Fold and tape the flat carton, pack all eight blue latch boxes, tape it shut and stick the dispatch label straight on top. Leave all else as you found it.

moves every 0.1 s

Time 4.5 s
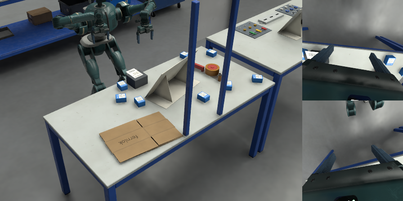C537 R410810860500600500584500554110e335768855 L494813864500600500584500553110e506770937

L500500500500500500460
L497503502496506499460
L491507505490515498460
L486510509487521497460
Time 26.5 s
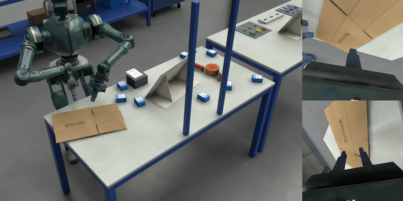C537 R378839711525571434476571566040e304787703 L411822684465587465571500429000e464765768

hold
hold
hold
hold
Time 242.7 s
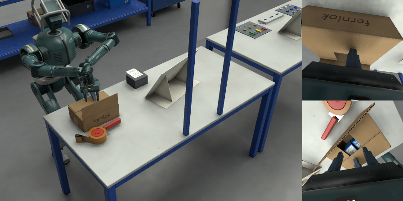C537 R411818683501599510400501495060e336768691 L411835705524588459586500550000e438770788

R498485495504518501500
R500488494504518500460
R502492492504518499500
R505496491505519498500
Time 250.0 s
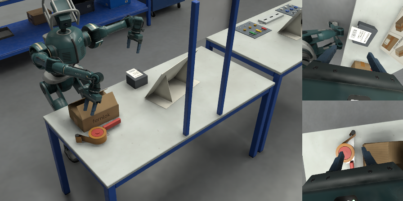C537 R410819653470591470429500571054e356767701 L474803808481597483567500426094e465782883

B522535480
B521535480
B520533482
B518530484
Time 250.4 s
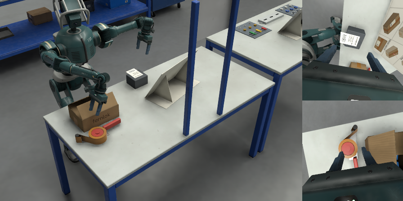C537 R418819653468591472433500575054e367767704 L490803804480597484562500422094e486782880

B516526485
B513521488
B510516491
B506510495
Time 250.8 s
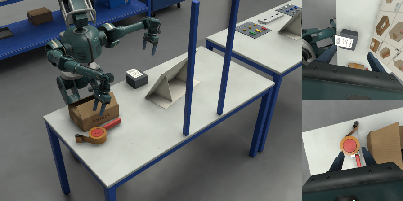C537 R422819653467591473436500577054e374767705 L499803801479597485560500420094e499782877

hold
hold
hold
hold
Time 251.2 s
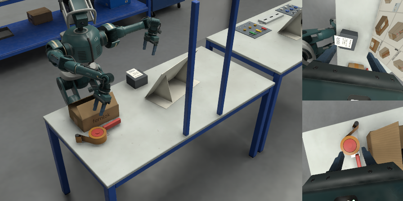C537 R422819653467591473436500577054e375767705 L500803801479597485560500420094e500782876

hold
R507518506505500495500
R514536512509499489500
R517545514511499487500
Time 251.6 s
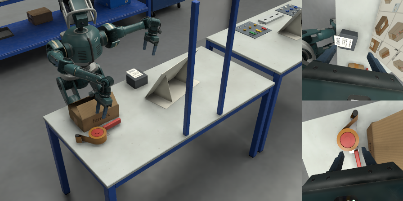C537 R426829656477595480435500576054e373771704 L500803801479597485560500420094e500782876

R516544514511499487500
R516543515511499487500e494522492
R515540513511500488500e496522495
R513536511509500490500e498520497
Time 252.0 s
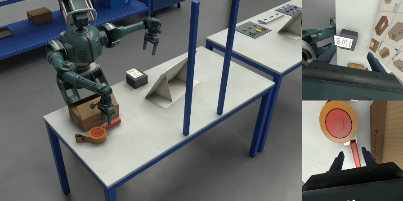C537 R433847662494600496435499576054e371780701 L500803801479597484560500420094e500782876

R509532507506499493500
R505527504503499496500
R502522502501500498500
R500521501
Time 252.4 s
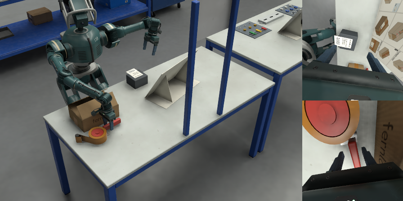C537 R435858663500600500434500576054e371787700 L500803801479597485560500420094e500782876

R500519500
R500512500
R500504500
hold
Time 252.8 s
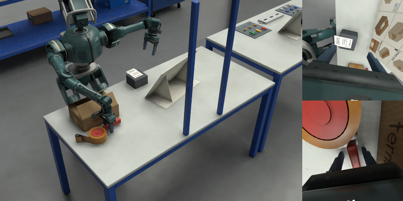C537 R435862663500600500434500576054e371790701 L500803801479597485560500420094e500782876

R500499500500500500460
R500500500500500500460
R500500500500500500460
R500500500500500500460
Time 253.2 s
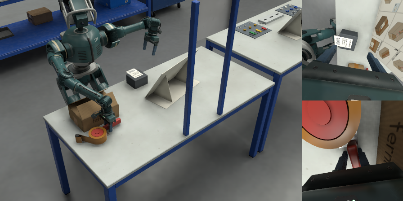C537 R435862663500600500434500576027e371790701 L500803801479597485560500420094e500782876

hold
hold
hold
hold
R501485500 L487506476501498499500
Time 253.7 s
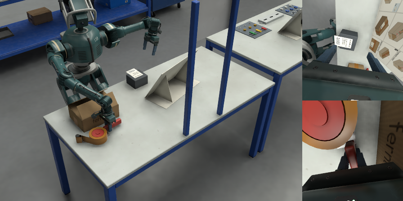C537 R435862663500600500435499576021e372790701 L500803801479597485560500420094e500782876

R501470500 L475513452502496498500
R500459498499500499500e493476497 L469517441503495498500
R498457498499501498500e491476496 L469516442502494498500
R498452498499503496500e487474496 L469516443502494497500
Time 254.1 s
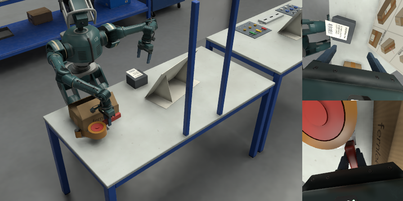C537 R435848663502600501435501576021e368783700 L488809779483598487565501424094e507777858

R498447497499504494500e482473497 L468516442502494497500
R497442496499505491500e478473496 L469515442501494498500
R496437495499507488500e473474496 L469515441501495498500
R495435494499508486500e471474498 L469516442502495498500
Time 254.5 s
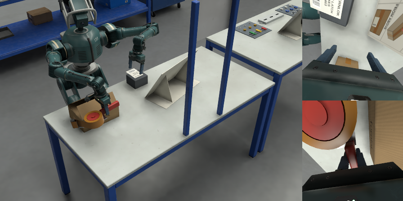C537 R433824662516599499442510581021e358772698 L475816755488599489571501430094e507773830

R494435494499509485500e472476500 L469516442502494497500e484494433
R494435493499510484500e470479501 L469516442501494497500e477495436
R493437492499511482500e468484501 L469515441501494498500e471499437
R492444491499512479500e463490501 L469516442502494498500e466503439
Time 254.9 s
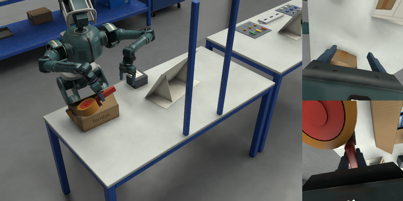C537 R431797659539592494459523588021e345763698 L461822731492599492577501436094e498772803

R491452489499514476500e458497501 L471515445502495498500e462505445
R489464488499515474500e454505501 L481509465500497498500
R488474488499515474500
R488484488498516473500 L500500499
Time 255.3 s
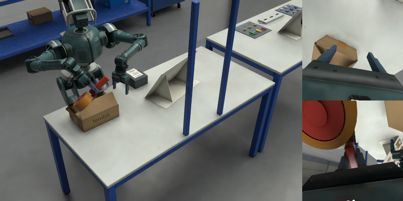C537 R427781654568571482490534594021e326765699 L453827716495600493580500439094e487773788

R488491487498516473500
R486497486499516473500 L500500500500500500500
R486499487499515474500
R487500490499513477500
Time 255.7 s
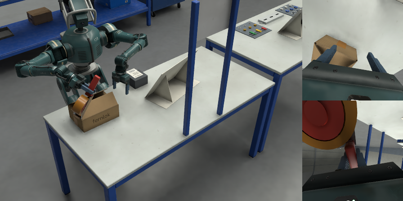C537 R421780648584539462526532591021e309774702 L453827716495600493580500439094e487773788

R489501492499511481500
R491502493499510484500 L500500500
R491503494499509485500
R491504494500508485500
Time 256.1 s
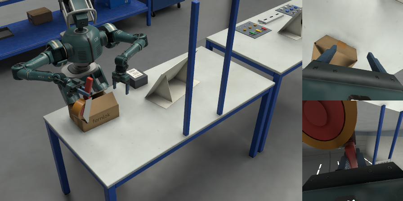C537 R417781644584516449547524585021e302780704 L453827716495600493580500439094e487773788

R491504494500508486500
R491503494499508487500
R493501496499506491500
hold
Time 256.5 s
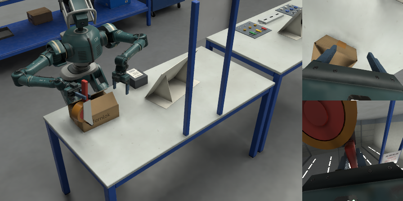C537 R414783642580501440559514579021e300791705 L453827716495600493580500439094e487773788

hold
hold
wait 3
R500498501
hold
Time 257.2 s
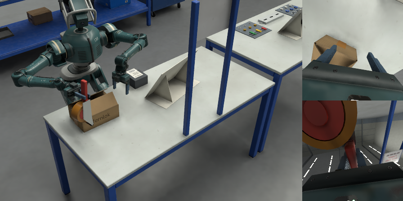C537 R413783642580500440560513579021e300792705 L453827716495600493580500439094e487773788

hold
R499499500
hold
R500497500 L500498500
